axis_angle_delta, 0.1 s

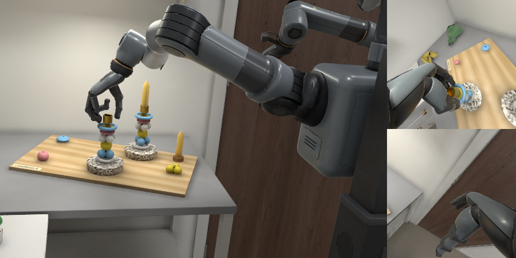R 498 86 1091, 0 0 -100, 100 0 0, 96, tips 17 -13 122, 29 106 123, 6 107 125, -18 107 121. L 407 599 980, -2 -21 -98, -7 -97 21, 36, tips 17 -21 123, 26 -73 125, 6 -73 124, -13 -40 67. Base. Camera -884 686 1382, 92 -25 -31, -22 -97 11

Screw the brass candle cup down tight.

right position: 0.0 0.0 0.0; thumb: 0.0 0.0 0.0
left position: 0.1 0.1 0.0; rotation: 0.01 0.02 1.00 26.9; gripper: 3.6; thumb: 0.0 0.0 0.0; index: 0.0 0.1 0.0; middle: 0.0 0.0 0.0; ring: 0.0 0.0 0.0
base: 0.0 0.0 0.0
